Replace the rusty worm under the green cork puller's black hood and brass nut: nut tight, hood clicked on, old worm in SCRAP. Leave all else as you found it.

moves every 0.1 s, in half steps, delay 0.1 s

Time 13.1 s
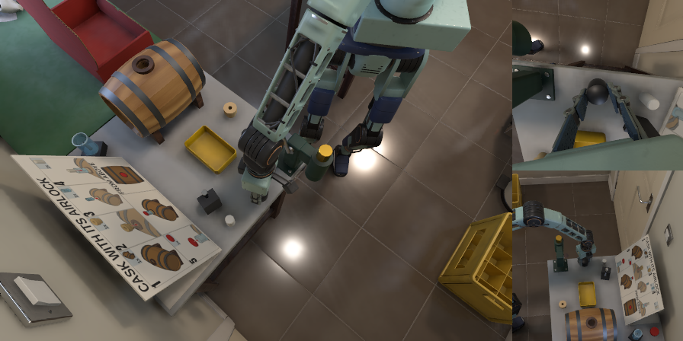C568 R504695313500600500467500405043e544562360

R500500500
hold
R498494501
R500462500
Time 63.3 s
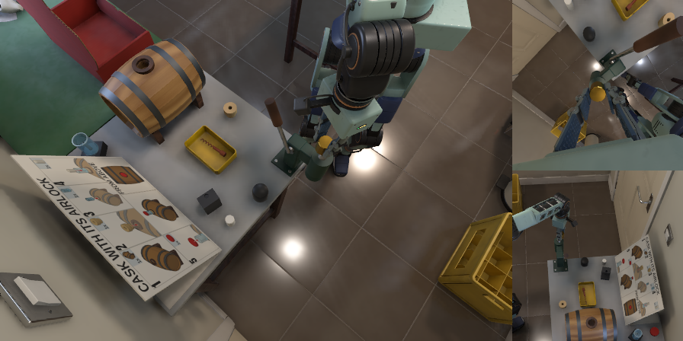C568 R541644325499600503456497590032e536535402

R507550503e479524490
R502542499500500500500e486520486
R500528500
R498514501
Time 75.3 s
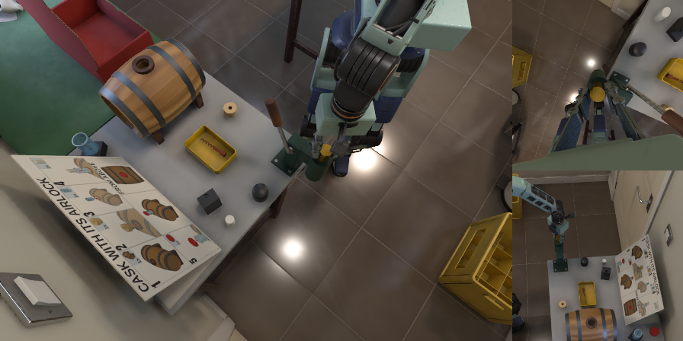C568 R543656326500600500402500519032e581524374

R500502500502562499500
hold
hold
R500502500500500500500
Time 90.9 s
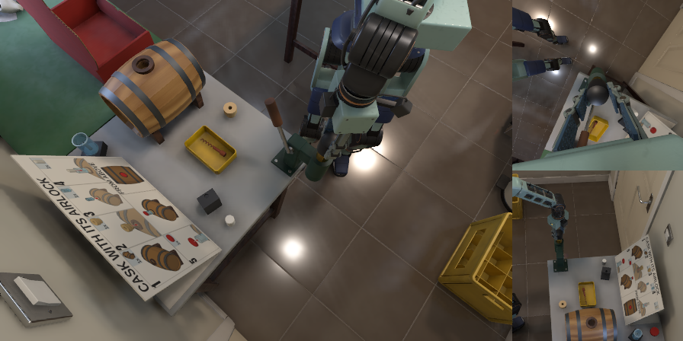C568 R543647325500600500505500400043e577519384

R500552500500500500500
R500538500
R500522500
R500516500
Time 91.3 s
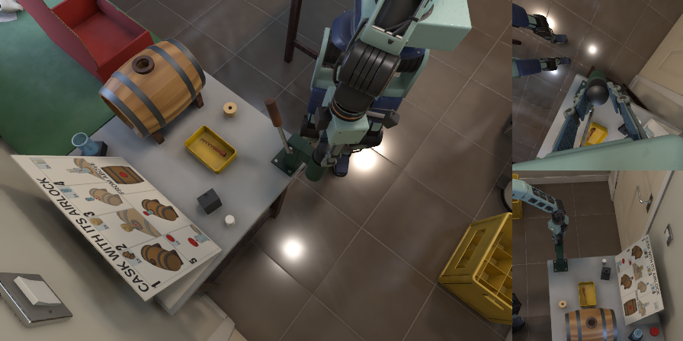C568 R543657326500600501507501400043e574523378

R501516497
R501520497
hold
hold
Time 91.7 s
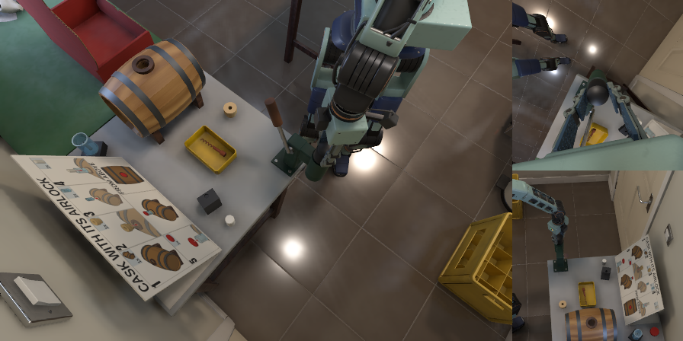C568 R543657326500600500507501400043e573524377

R501508497
R501500497
R501498497
hold
hold
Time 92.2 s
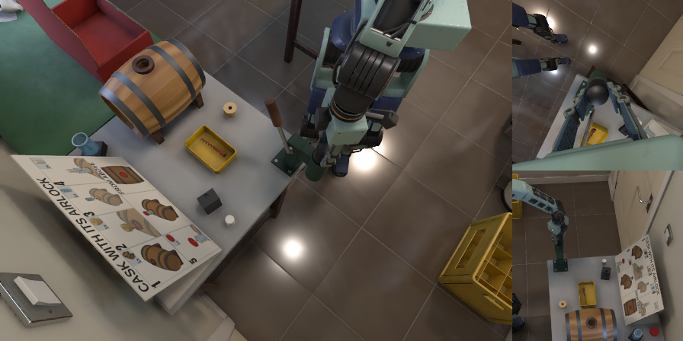C568 R543657326500600501507501400043e574524378

R501498497500500500527
R501500497
hold
hold
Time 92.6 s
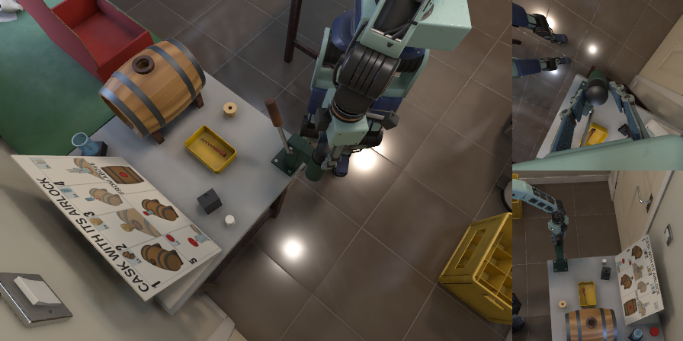C568 R543657325500600501507501400061e574524378

hold
hold
R500482500
R500452500
R500422500
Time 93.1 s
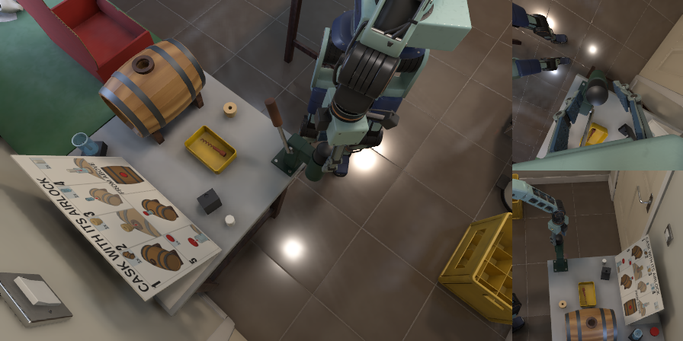C568 R543656325500600501507501400070e574523378

R498406501
R498406501
R501418502
R503444501
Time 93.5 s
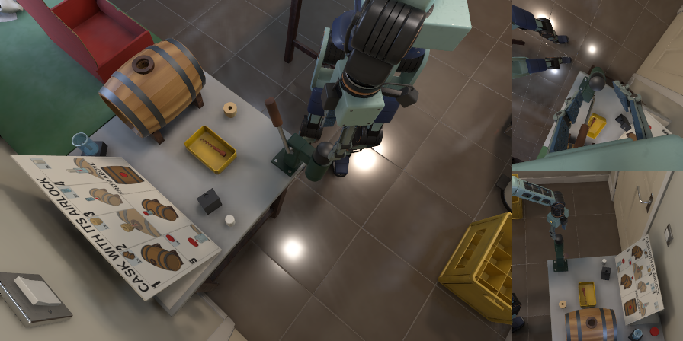C568 R542637326500600500506500400070e579517388

R500476500
hold
hold
hold
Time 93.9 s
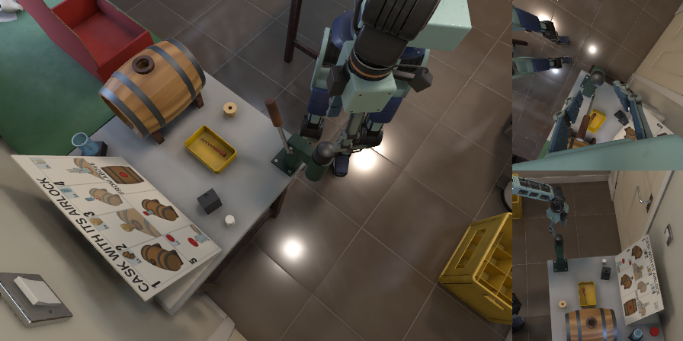C568 R542630326500600501506501400070e581515391

hold
hold
hold
hold
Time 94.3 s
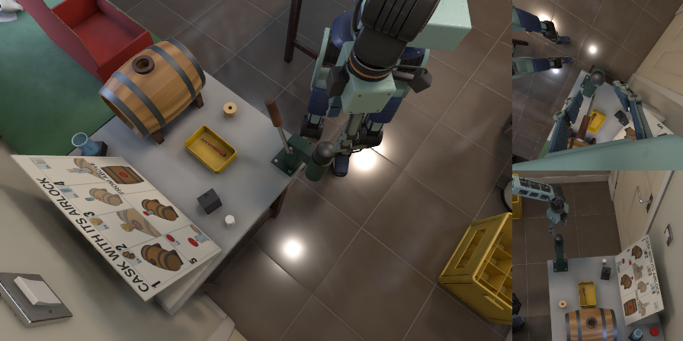C568 R542630326500600501506501400070e581515391

hold
hold
hold
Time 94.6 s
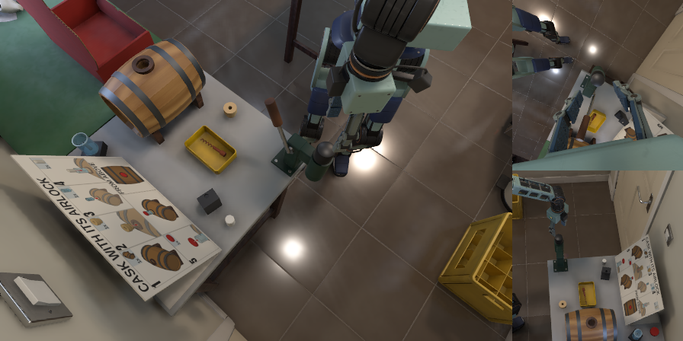C568 R542630326500600501506501400070e581515391

hold
hold
hold
hold
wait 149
done
